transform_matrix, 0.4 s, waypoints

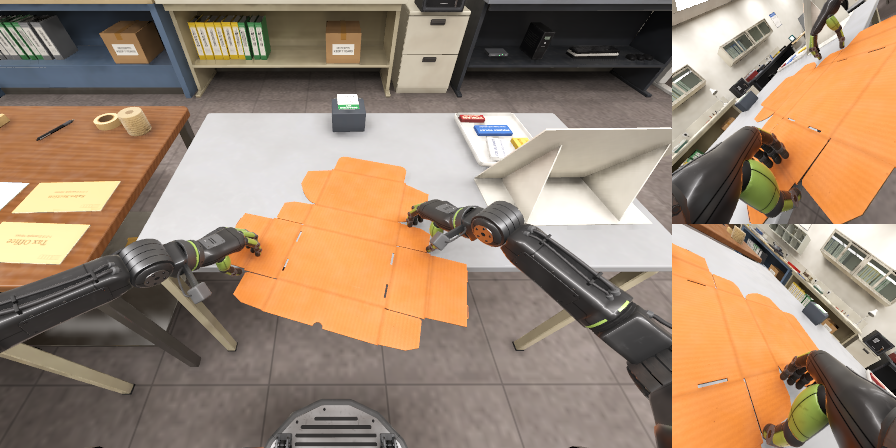R 532 -211 806, 14 9 -99, 89 42 16, 63, tips 15 4 124, 21 81 125, 4 82 126, -12 82 122, -27 81 109. L 458 212 796, 20 -15 -97, -75 61 -25, 44, tips 15 -18 125, 21 -76 125, 4 -76 125, -12 -77 122, -28 -79 109. Base. Head 0 50. Camera 99 1 1363, 64 0 -77, 0 -100 0
right matrix: -0.428 0.893 0.139 0.532 0.904 0.419 0.087 -0.211 0.019 0.163 -0.987 0.806; gripper: 0.063; thumb: 0.015 0.004 0.124; index: 0.021 0.081 0.125; middle: 0.004 0.082 0.126; ring: -0.012 0.082 0.122; little: -0.027 0.081 0.109
left matrix: -0.631 -0.750 0.198 0.458 -0.775 0.614 -0.149 0.212 -0.010 -0.247 -0.969 0.796; gripper: 0.044; thumb: 0.015 -0.018 0.125; index: 0.021 -0.076 0.125; middle: 0.004 -0.076 0.125; ring: -0.012 -0.077 0.122; little: -0.028 -0.079 0.109
base: 0.000 0.000 0.000
head: 0.000 0.874

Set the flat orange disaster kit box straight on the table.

right matrix: -0.486 0.850 0.203 0.514 0.874 0.474 0.111 -0.236 -0.002 0.231 -0.973 0.810; gripper: 0.039; thumb: 0.015 0.019 0.124; index: 0.021 0.073 0.125; middle: 0.004 0.075 0.125; ring: -0.012 0.077 0.122; little: -0.027 0.080 0.109
left matrix: -0.630 -0.752 0.192 0.458 -0.776 0.613 -0.147 0.212 -0.008 -0.242 -0.970 0.797; middle: 0.004 -0.077 0.125; little: -0.027 -0.079 0.109
head: 0.002 0.873
